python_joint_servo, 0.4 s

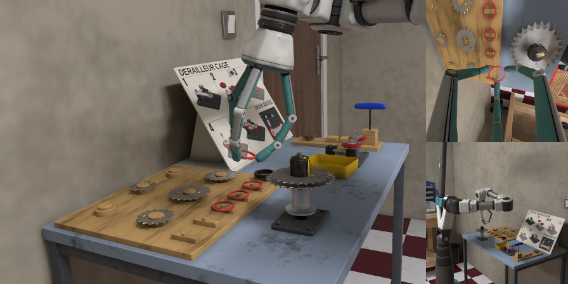R joints 97 38 -79 126 -97 92 115, 429 -26 137, 27 12 -96, -87 47 -18, 39, tips 0 -26 199, 23 13 199, -22 13 199. Torso joints 291. Camera 110 588 322, 51 -83 -23, -86 -51 -7
arm.servo_j([1.689, 0.656, -1.377, 2.208, -1.699, 1.598, 2.013])
arm.gripper.move(0.039)
arm.move_thumb(0.000, -0.026, 0.199)
arm.move_index(0.023, 0.013, 0.199)
arm.move_middle(-0.022, 0.013, 0.199)
torso.move(0.291)

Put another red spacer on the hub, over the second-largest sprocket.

arm.servo_j([1.711, 0.719, -1.381, 2.245, -1.453, 1.699, 1.962])
arm.gripper.move(0.025)
arm.move_thumb(0.000, -0.022, 0.198)
arm.move_index(0.017, 0.010, 0.198)
arm.move_middle(-0.017, 0.010, 0.198)
